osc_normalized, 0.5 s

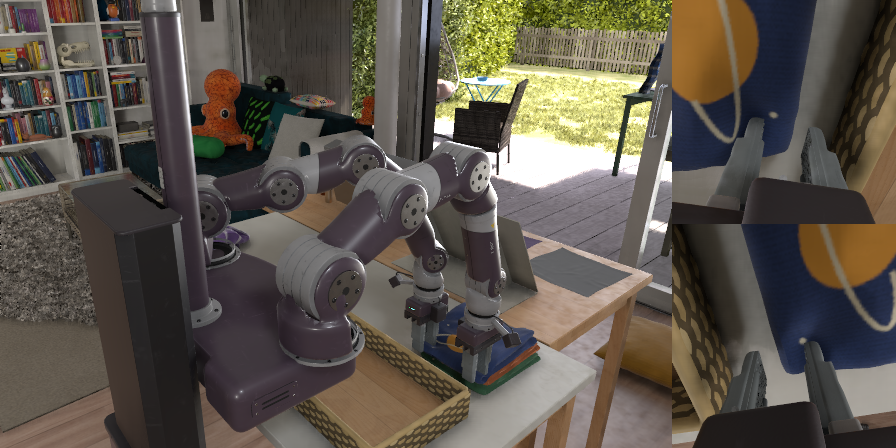R 478 -183 863, 1 0 -100, 100 0 1, 32. L 474 -39 862, 0 0 -100, -100 0 0, 32. Base. Camera -363 -753 1602, 58 72 -38, 78 -63 0

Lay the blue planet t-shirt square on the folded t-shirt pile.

[0.000, -0.001, 0.066, 0.000, 0.000, 0.000, 0.31, 0.002, 0.002, 0.070, 0.000, 0.000, 0.000, 0.32, 0.000, 0.000, 0.000]
